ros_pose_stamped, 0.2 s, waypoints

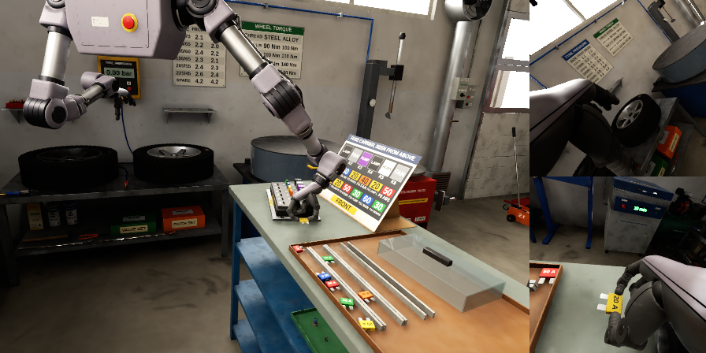R 51 -559 35, -35 -10 -93, -12 99 -7, 14, tips 16 25 108, 23 65 110, 5 44 64, -12 42 57, -28 39 52. L 408 288 310, 47 8 -88, -88 10 -46, 96, tips 15 12 123, 26 -105 124, 5 -106 125, -16 -106 122, -40 -102 103. Base. Camera -1001 -590 508, 94 15 -29, 18 -98 5
right_pose: {position: {x: 0.0507, y: -0.5593, z: 0.0352}, orientation: {x: 0.051, y: -0.981, z: 0.043, w: 0.180}}
right_gripper: {position: 0.0142}
right_thumb: {thumb_x: 0.0158, thumb_y: 0.0255, thumb_z: 0.1085}
right_index: {index_x: 0.0225, index_y: 0.0650, index_z: 0.1097}
right_middle: {middle_x: 0.0050, middle_y: 0.0444, middle_z: 0.0644}
right_ring: {ring_x: -0.0117, ring_y: 0.0421, ring_z: 0.0570}
right_little: {little_x: -0.0276, little_y: 0.0395, little_z: 0.0519}
left_pose: {position: {x: 0.4082, y: 0.2880, z: 0.3100}, orientation: {x: -0.657, y: 0.712, z: -0.135, w: 0.207}}
left_gripper: {position: 0.0960}
left_thumb: {thumb_x: 0.0150, thumb_y: 0.0120, thumb_z: 0.1231}
left_index: {index_x: 0.0259, index_y: -0.1054, index_z: 0.1244}
left_middle: {middle_x: 0.0050, middle_y: -0.1062, middle_z: 0.1253}
left_ring: {ring_x: -0.0161, ring_y: -0.1063, ring_z: 0.1217}
left_little: {little_x: -0.0397, little_y: -0.1020, little_z: 0.1032}
base: {forward: 0.0000, left: 0.0000, turn_left: 0.000}

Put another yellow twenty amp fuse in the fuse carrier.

right_pose: {position: {x: 0.0475, y: -0.5611, z: 0.0386}, orientation: {x: 0.032, y: -0.976, z: 0.101, w: 0.191}}
right_gripper: {position: 0.0000}
right_thumb: {thumb_x: 0.0167, thumb_y: 0.0336, thumb_z: 0.1053}
right_index: {index_x: 0.0225, index_y: 0.0571, index_z: 0.1057}
right_middle: {middle_x: 0.0050, middle_y: 0.0446, middle_z: 0.0640}
right_ring: {ring_x: -0.0116, ring_y: 0.0424, ring_z: 0.0571}
right_little: {little_x: -0.0274, little_y: 0.0397, little_z: 0.0521}
left_pose: {position: {x: 0.4079, y: 0.2880, z: 0.3099}, orientation: {x: -0.657, y: 0.712, z: -0.135, w: 0.207}}
base: {forward: -0.0001, left: -0.0002, turn_left: 0.000}
